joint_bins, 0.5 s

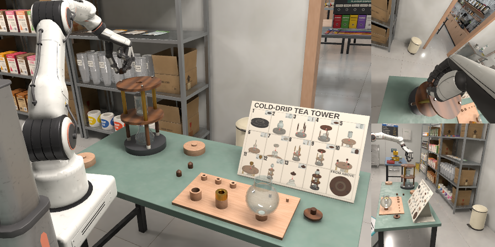R joints -17 32 66 -58 81 50, 770 105 365, -1 0 -100, 69 -72 -1, 10, tips 22 50 177, 34 83 178, 8 79 177, -14 61 79, -31 59 72. Torso joints 474. Camera -640 -561 731, 89 24 -39, 23 -97 -5

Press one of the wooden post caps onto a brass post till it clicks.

166 120 137 156 90 89 0 128 128 128 128 128 128 128 128 128 128 128 128 128 128 128 128
